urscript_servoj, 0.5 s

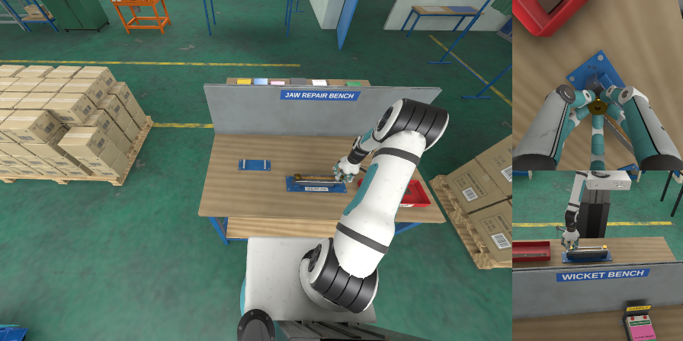R joints 28 52 94 0 34 -118, 560 -261 96, 0 0 -100, 0 100 0, 23, tips 0 -19 146, 18 -6 146, 12 16 146, -11 16 146, -18 -6 146. Torso joints 869. Base. Camera 15 187 944, 56 1 -83, 3 -100 0
servoj([0.4836, 0.9121, 1.6341, 0.0071, 0.5943, -2.0565])
rq_move(217)
set_thumb([0.000, -0.019, 0.146])
set_index([0.018, -0.006, 0.146])
set_middle([0.012, 0.016, 0.146])
set_ring([-0.011, 0.016, 0.146])
set_little([-0.018, -0.006, 0.146])
set_torso([0.869])
set_base([0.000, 0.000, 0.0000])

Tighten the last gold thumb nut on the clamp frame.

servoj([0.4818, 0.9092, 1.6379, 0.0045, 0.5920, -0.9937])
rq_move(242)
set_thumb([0.000, -0.006, 0.138])
set_index([-0.002, 0.001, 0.133])
set_middle([-0.002, -0.002, 0.133])
set_ring([0.001, -0.001, 0.134])
set_little([0.000, 0.001, 0.134])
set_base([0.000, 0.000, 0.0001])
